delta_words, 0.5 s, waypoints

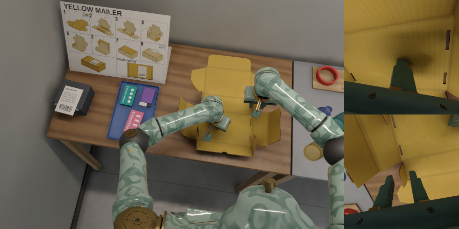R 328 1053 443, 11 99 4, -98 11 15, 30. L 192 1163 399, 23 97 4, -83 18 52, 0. Base. Camera 1179, 1 93 36, 100 -1 0

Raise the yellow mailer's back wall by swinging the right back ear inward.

R right 17 down 72 away 55 tipaway 5 ccw 1 tipleft 5 close 10 L left 1 down 8 near 2 tipaway 0 B500500500
